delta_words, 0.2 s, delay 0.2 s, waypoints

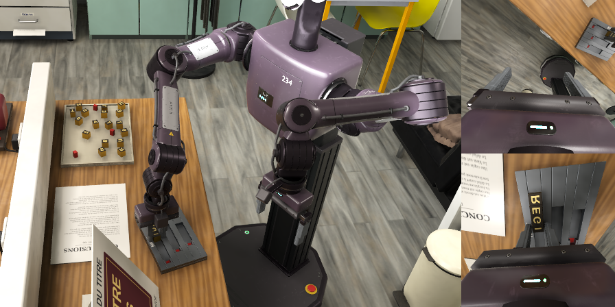R -91 1178 1028, 0 100 0, 89 0 45, 28. L 202 903 848, 0 100 0, -67 0 74, 110. Base. Camera 2029, 6 64 77, 99 -10 0

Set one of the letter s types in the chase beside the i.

R up 4 tipaway 0 open 5 L right 0 tipaway 0 B500500500
